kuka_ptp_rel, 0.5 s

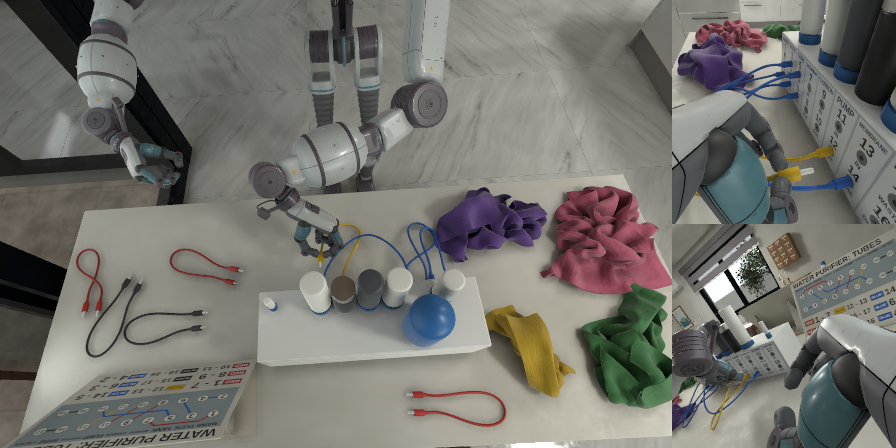R joints -25 64 17 97 -28 47 146, 475 -482 183, 9 90 -42, 98 -2 17, 12, tips 24 36 133, 26 81 136, 9 55 93. L joints 58 -1 -71 75 0 -114 155, 717 -115 86, 54 -2 -84, -2 -100 2, 0, tips 24 -43 133, 28 -70 136, 8 -56 78. Torso joints 554. Base. Camera 1049 -53 970, -43 -2 -90, 6 100 -5

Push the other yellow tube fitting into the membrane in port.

R: PTP_REL {A1 0.08, A2 0.01, A3 0.00, A4 -0.06, A5 0.04, A6 0.06, A7 -0.01}
R: GRIP(11.6)
L: PTP_REL {A1 3.17, A2 -0.70, A3 -2.65, A4 -4.32, A5 4.41, A6 1.91, A7 2.00}
L: SET_thumb({thumb_x 0.9, thumb_y 1.5, thumb_z 1.6})
L: SET_index({index_x 0.5, index_y -1.3, index_z 1.0})
